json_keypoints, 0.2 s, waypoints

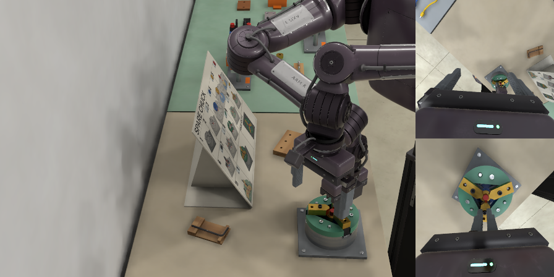R 295 -22 112, 0 0 -100, -100 7 0, 8. L 506 81 367, 0 0 -100, 0 -100 0, 110. Base. Camera 1168 626 1161, -47 -64 -61, -78 63 -5
{"right": {"points": [295.2, -21.5, 231.7, 309.1, -23.0, 111.7, 280.8, -21.0, 111.8]}, "left": {"points": [505.8, 81.3, 487.5, 505.6, 16.4, 367.4, 505.6, 146.4, 367.5]}, "base": [0.0, 0.0, 0.000]}

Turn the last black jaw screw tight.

{"right": {"points": [295.2, -21.2, 231.1, 313.5, -22.7, 111.1, 277.2, -20.3, 111.0]}, "left": {"points": [506.1, 81.6, 487.4, 506.0, 16.8, 367.3, 506.0, 146.8, 367.5]}, "base": [0.1, -0.3, 0.001]}
